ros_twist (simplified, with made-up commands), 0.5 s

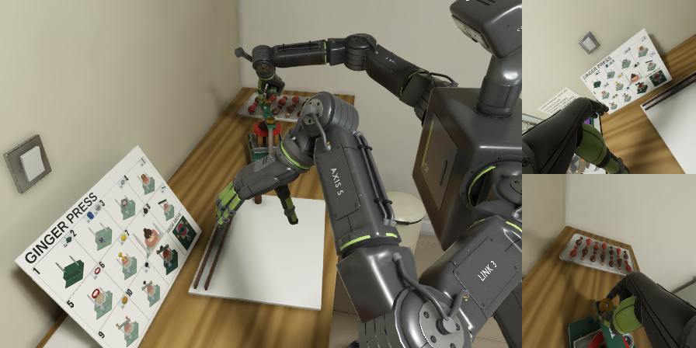R 521 -604 203, 23 -12 -97, -46 -89 0, 10, tips 15 32 124, 15 68 126, 6 45 63, -10 43 56, -22 42 51. L 449 194 307, 0 0 -100, -100 0 0, 96, tips 15 12 123, 21 -106 124, 4 -106 125, -13 -107 122, -28 -104 102. Base. Camera 385 726 736, 9 -84 -54, -99 -11 -1

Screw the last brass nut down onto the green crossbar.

right_twist: {linear: {x: 0.000, y: 0.002, z: -0.001}, angular: {x: 0.00, y: 0.00, z: 0.00}}
right_gripper: {position: 0.028}
right_thumb: {thumb_x: -0.002, thumb_y: -0.049, thumb_z: 0.007}
right_index: {index_x: -0.002, index_y: 0.048, index_z: 0.006}
right_middle: {middle_x: 0.000, middle_y: -0.002, middle_z: 0.013}
right_ring: {ring_x: 0.000, ring_y: -0.002, ring_z: 0.008}
right_little: {little_x: -0.001, little_y: -0.001, little_z: 0.005}
left_twist: {linear: {x: -0.001, y: 0.001, z: 0.000}, angular: {x: 0.00, y: 0.00, z: 0.00}}
left_gripper: {position: 0.096}
left_thumb: {thumb_x: 0.000, thumb_y: 0.000, thumb_z: 0.000}
left_index: {index_x: 0.000, index_y: 0.000, index_z: 0.000}
left_middle: {middle_x: 0.000, middle_y: 0.000, middle_z: 0.000}
left_ring: {ring_x: 0.000, ring_y: 0.000, ring_z: 0.000}
left_little: {little_x: 0.000, little_y: 0.000, little_z: 0.000}
cmd_vel: {linear: {x: 0.000, y: 0.000}, angular: {z: 0.000}}
